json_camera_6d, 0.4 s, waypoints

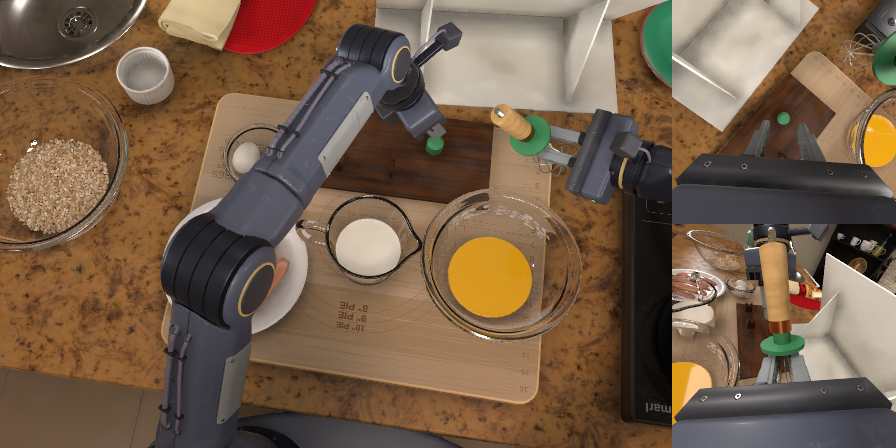R 275 -118 916, -74 -32 59, 35 -93 -7, 17. L 137 -156 975, 41 18 89, 45 81 -37, 40. Base. Camera 1914, -2 -33 -94
{"right": {"position": [0.275, -0.118, 0.916], "rotation": [-0.576, -0.156, -0.803, 0.352, -0.933, -0.071], "gripper": 0.017}, "left": {"position": [0.137, -0.156, 0.975], "rotation": [0.791, -0.556, -0.255, 0.450, 0.811, -0.372], "gripper": 0.040}, "base": [0.000, 0.000, 0.000]}

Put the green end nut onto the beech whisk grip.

{"right": {"position": [0.275, -0.118, 0.916], "rotation": [-0.574, -0.156, -0.804, 0.353, -0.933, -0.071], "gripper": 0.000}, "left": {"position": [0.149, -0.150, 1.009], "rotation": [0.861, -0.508, 0.022, 0.488, 0.812, -0.321], "gripper": 0.040}, "base": [0.000, 0.000, 0.000]}
